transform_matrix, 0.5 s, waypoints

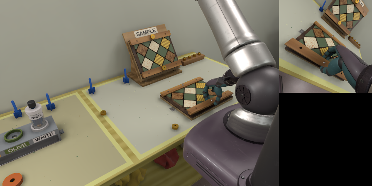R 369 -248 43, 0 0 -100, 100 -1 0, 29, tips 15 23 125, 24 67 125, 6 67 125, -10 43 56, -22 42 51. Base. Camera -134 464 610, 72 -45 -53, -55 -83 -4
matrix: 0.012 1.000 0.003 0.369 1.000 -0.012 -0.001 -0.248 -0.001 0.003 -1.000 0.043; gripper: 0.029; thumb: 0.015 0.023 0.125; index: 0.024 0.067 0.125; middle: 0.006 0.067 0.125; ring: -0.010 0.043 0.056; little: -0.022 0.042 0.051
base: 0.000 0.000 0.000

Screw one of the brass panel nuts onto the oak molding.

matrix: -0.034 0.999 0.000 0.368 0.999 0.034 -0.001 -0.235 -0.001 0.000 -1.000 0.061; gripper: 0.039; thumb: 0.015 0.019 0.125; index: 0.024 0.073 0.125; middle: 0.006 0.073 0.126; ring: -0.010 0.043 0.059; little: -0.022 0.041 0.052
